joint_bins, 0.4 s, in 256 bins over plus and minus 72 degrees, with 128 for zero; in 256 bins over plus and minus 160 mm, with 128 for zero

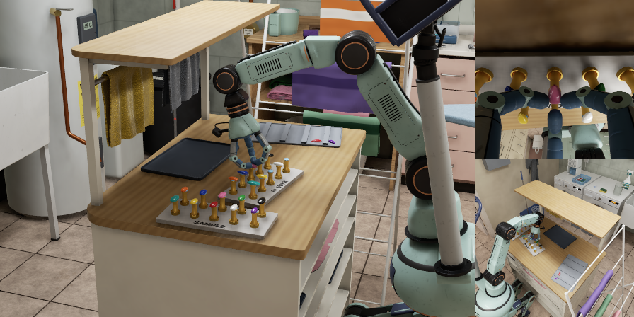R joints -6 15 83 4 87 136, 434 65 909, -33 6 -94, -63 -76 17, 15, tips 0 -16 133, 14 8 133, -11 7 131. Torso joints 82. Base. Camera -60 1735 1600, 29 -89 -36, -95 -31 0

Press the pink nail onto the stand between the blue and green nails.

128 128 128 128 127 128 30 128 125 129 132 132 129 127 129 128 128 128 128 128
